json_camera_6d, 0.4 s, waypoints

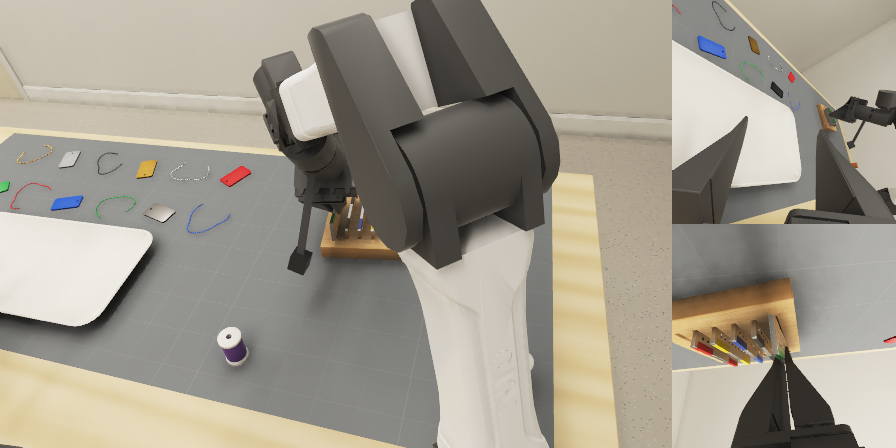R 0 -22 722, 20 16 97, -98 0 20, 3. L -495 16 659, 72 -30 63, 58 -26 -78, 75. Camera 527, -11 -72 -69
{"right": {"position": [0.000, -0.022, 0.722], "rotation": [-0.034, 0.988, -0.154, -0.980, -0.002, 0.201], "gripper": 0.003}, "left": {"position": [-0.495, 0.016, 0.659], "rotation": [-0.393, -0.919, 0.011, 0.576, -0.256, -0.777], "gripper": 0.075}}

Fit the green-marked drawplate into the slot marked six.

{"right": {"position": [0.001, -0.024, 0.729], "rotation": [-0.043, 0.989, -0.140, -0.980, -0.015, 0.201], "gripper": 0.000}, "left": {"position": [-0.495, 0.015, 0.659], "rotation": [-0.393, -0.919, 0.011, 0.575, -0.256, -0.777], "gripper": 0.075}}
